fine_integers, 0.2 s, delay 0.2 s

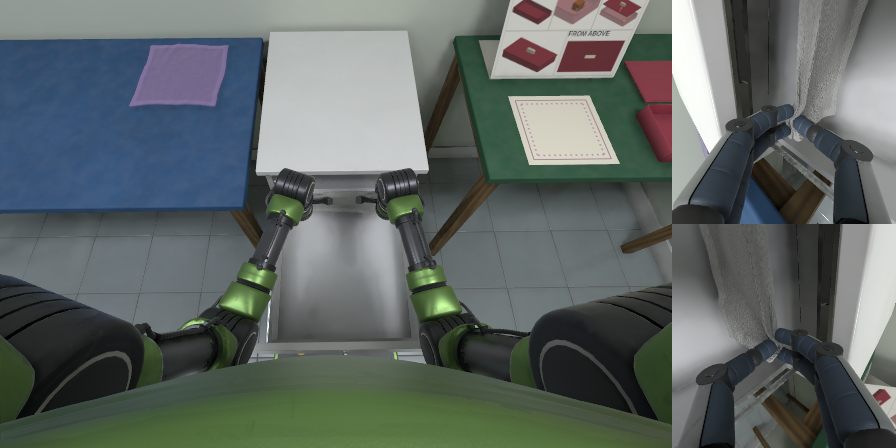R 567 -135 746, 70 1 -71, 71 -1 70, 0, tips 0 -17 142, 12 -2 146, -12 -3 144. L 564 95 747, 71 1 -71, -71 1 -71, 0, tips 0 18 143, 12 2 146, -12 2 145. Base. Head 0 66. Camera 92 0 1577, 40 0 -91, 0 -100 0
56702,-13524,74635,17673,17639,7390,0,0,-1692,14215,1152,-151,14567,-1151,-253,14433,56445,9532,74700,-17499,17600,-7149,0,0,1839,14261,1152,220,14556,-1152,209,14484,0,0,0,12,11529

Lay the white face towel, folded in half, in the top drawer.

55935,-13514,74151,17700,17669,7355,0,0,411,13218,1151,-2108,13369,-1152,-2004,13364,55616,9579,74211,-17562,17663,-7075,0,0,-329,13278,1151,2176,13363,-1152,1990,13370,-4,-2,-1,-14,11536
